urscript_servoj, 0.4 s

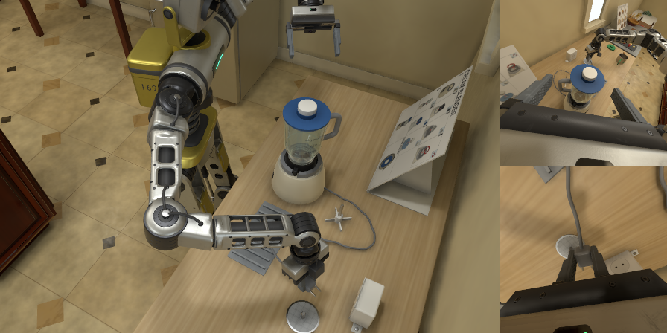R joints 64 76 -75 95 -105 75 -122, 436 -452 92, 13 -10 -99, 60 80 0, 27. L joints 120 58 -92 125 -55 40 -10, 366 34 421, 22 -84 -50, -97 -26 1, 110. Torso joints 481. Base. Camera 400 -886 1047, -15 62 -77, 98 21 -1
servoj([1.1117, 1.3251, -1.3043, 1.6649, -1.8410, 1.3096, -2.1310]) # right
rq_move(193) # right
servoj([2.0861, 1.0198, -1.6094, 2.1840, -0.9562, 0.7000, -0.1739]) # left
rq_move(0) # left
set_torso([0.481])
set_base([0.000, 0.000, 0.0000])

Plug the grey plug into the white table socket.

servoj([1.1338, 1.1969, -1.3340, 1.4976, -1.8120, 1.2483, -2.5220]) # right
rq_move(221) # right
servoj([2.0874, 1.0196, -1.6082, 2.1832, -0.9548, 0.7013, -0.1736]) # left
set_base([0.000, 0.000, -0.0003])
